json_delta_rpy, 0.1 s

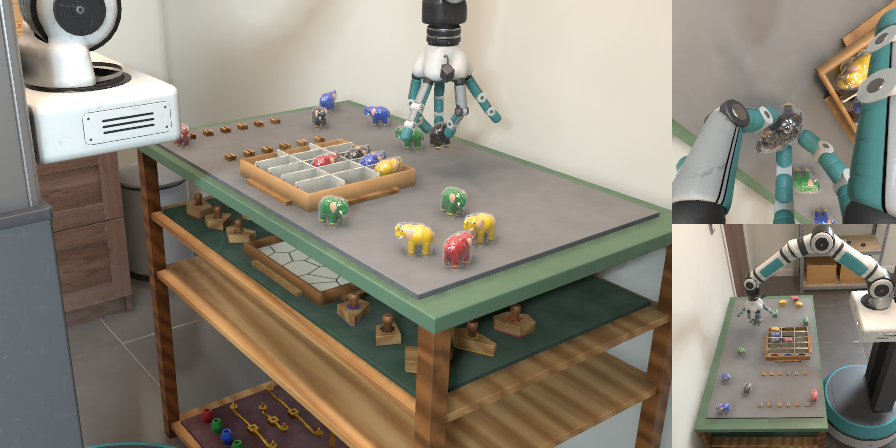R 686 -66 107, 1 0 -100, 2 100 0, 31, tips 0 -23 147, 108 -36 134, 13 19 147, -14 19 147, -104 -34 137. Base. Camera -309 -1164 522, 53 76 -38, 82 -57 0

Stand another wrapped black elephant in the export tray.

{"arm": {"position": {"x": -25.4, "y": 8.6, "z": 0.4}, "rotation": {"roll": -0.2, "pitch": 0.1, "yaw": 0.9}, "grip": 0.10}}
